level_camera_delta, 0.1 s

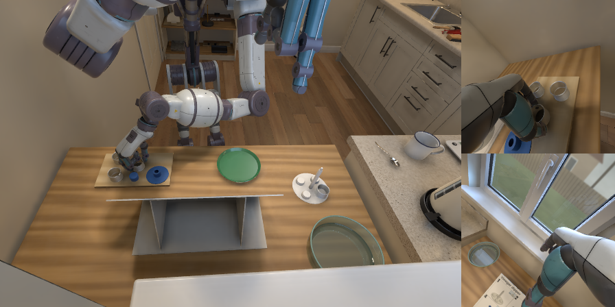R 81 159 330, 0 100 0, 28 0 -96, 83, tips 21 -14 152, 22 125 154, 9 55 93. L -316 723 554, 1 100 0, 66 0 75, 23, tips 21 -27 153, 22 -86 155, 9 -54 82. Base. Camera 761, 5 76 65, 100 -6 0

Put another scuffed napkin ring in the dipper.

R500500500t500500500i500504498m500500499 L500499500500500500485t501483497i502516496m500500497 B500500500
